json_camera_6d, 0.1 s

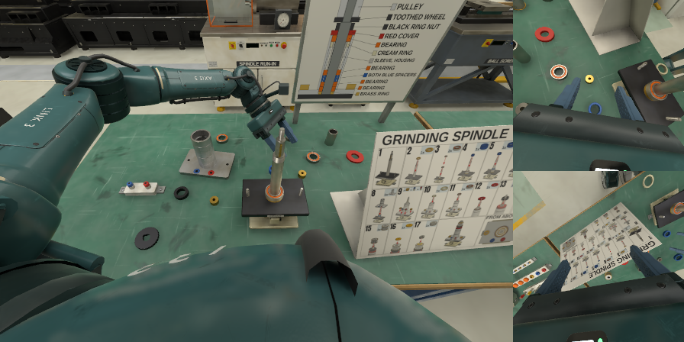R 388 -73 206, 0 64 77, -97 -20 17, 110. L 88 -70 562, 61 74 29, -53 65 -55, 64. Base. Head 15 50. Camera 502, 0 -64 -77
{"right": {"position": [0.388, -0.073, 0.206], "rotation": [-0.260, 0.740, -0.620, -0.965, -0.199, 0.168], "gripper": 0.110}, "left": {"position": [0.088, -0.070, 0.562], "rotation": [0.593, -0.184, -0.784, -0.526, 0.648, -0.551], "gripper": 0.064}, "base": [0.000, 0.000, 0.000], "head": [0.263, 0.873]}

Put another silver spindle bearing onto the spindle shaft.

{"right": {"position": [0.388, -0.073, 0.206], "rotation": [-0.261, 0.740, -0.620, -0.965, -0.200, 0.167], "gripper": 0.110}, "left": {"position": [0.123, -0.081, 0.587], "rotation": [0.635, -0.268, -0.724, -0.378, 0.710, -0.594], "gripper": 0.064}, "base": [0.000, 0.000, 0.000], "head": [0.263, 0.873]}
